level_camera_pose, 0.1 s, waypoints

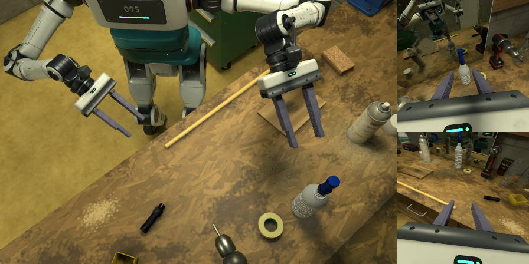R -244 795 411, 71 53 -46, -54 0 -84, 54. L 211 646 291, 31 58 -76, -93 1 -37, 56. Camera 934, -6 90 43, 100 6 0
R439699353571553454446500416054 L553662323531558424407501463056

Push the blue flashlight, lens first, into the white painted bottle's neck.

done
